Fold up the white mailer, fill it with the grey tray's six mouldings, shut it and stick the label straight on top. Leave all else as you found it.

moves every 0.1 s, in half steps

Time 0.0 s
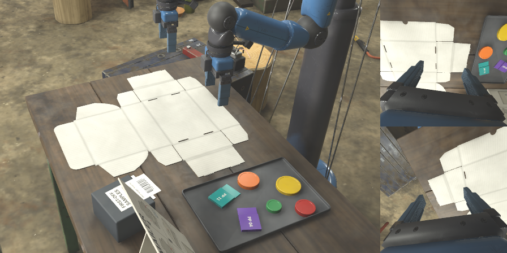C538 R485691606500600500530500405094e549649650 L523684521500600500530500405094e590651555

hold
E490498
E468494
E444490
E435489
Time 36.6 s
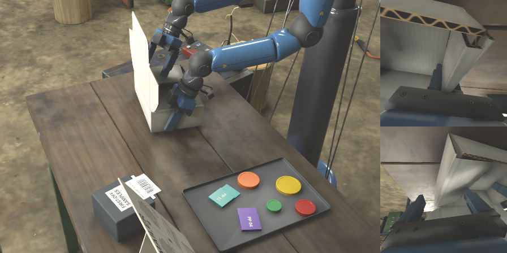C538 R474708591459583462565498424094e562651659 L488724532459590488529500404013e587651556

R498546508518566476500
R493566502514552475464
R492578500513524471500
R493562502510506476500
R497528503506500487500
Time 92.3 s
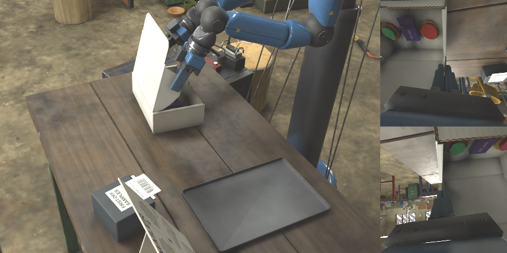C538 R474693592422552465543503410002e574650670 L492689534454588488519497402006e596651558

R509506486490536505500 L502508515507470511500
R510512495488522519500 L509516511501482523500
R513520504488506532500 L518524510494494534500
R517526507491500537500 L524530510489500536500
R515528505491502537500 L523530507489500536500
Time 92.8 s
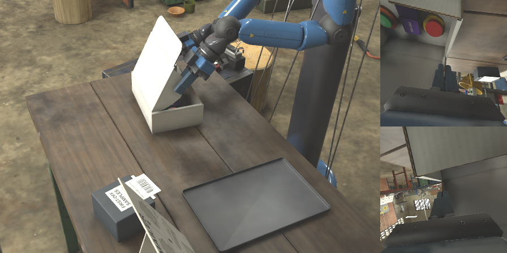C538 R477698591409530473528498404002e571651670 L495694537436574478534501406006e612650560

R508518500492502525500 L515522505494502525500
R501506498 L506512502
hold
L500504500501500498500
R500502500502500501500
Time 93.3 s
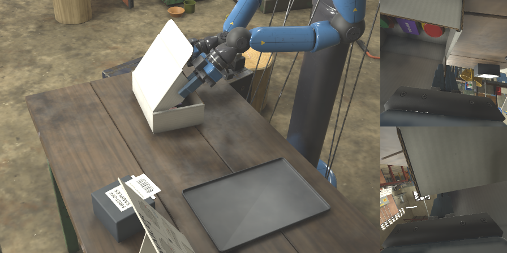C538 R478700591406519472528497404002e569651668 L497696538428565476533502406006e618649560

R500500500
L500504500503502499516
R498500499
L500504500501500498500
hold
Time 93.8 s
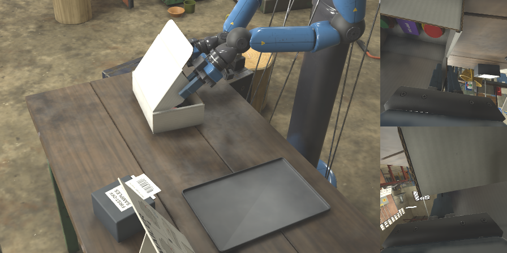C538 R479700591406519472528498404002e569651668 L497696538428566476533502406020e618649560

L500500500500500500503
L529480509
L568454523500502500507
L562434522493512496500
L527426506483528488507
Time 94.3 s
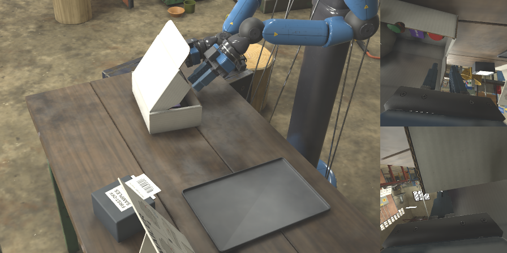C538 R478700591406520472528498404002e569651668 L506690541429566477532501405030e629646560

L503424499476538482500
L495426496472540481513
L495410494465550477500
L498390493457564470513
L499384496452572466500
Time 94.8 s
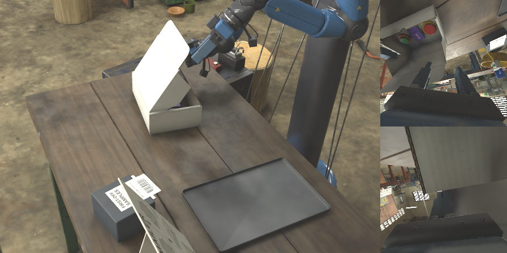C538 R478700591406520472528498404002e569651668 L508663541436575487482468407063e619649562

L499392496449576463509
L494416498452572466500
L486444506459562470500
L467476525471544478500
L445504550483526486505
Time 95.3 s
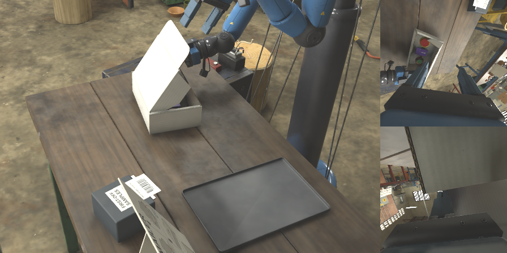C538 R478700591406520472528498404002e569651668 L504644543452587489425452453072e588651557

L427524567488518492500
L416532581489516495500
L409542589492514493500
L404554594492514493500
L443554576494510498500
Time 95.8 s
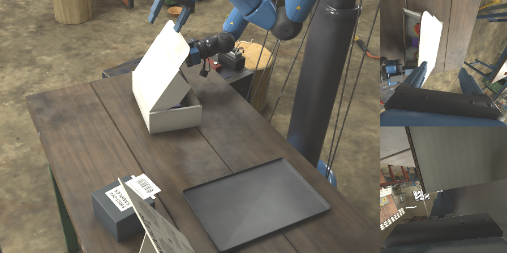C538 R478700591406520472528498404002e569651668 L481655565457589486416455471077e571647562

L509544545497504503500
L546542521498502508500
L550546514499500510493
L537560507501500504500
L520574504502500492472
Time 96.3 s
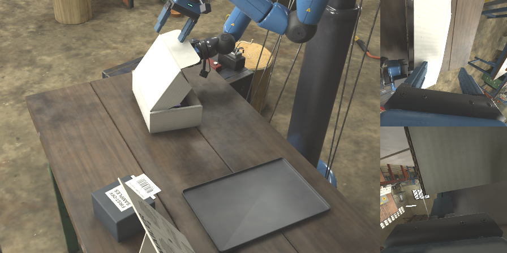C538 R479700591406517472528498404002e569651668 L487666573452586485418450473076e585650562

L502578501505500483500
L485576495508500475466
L479560493504500487500
L480540492497500510500
L490532491495500515500
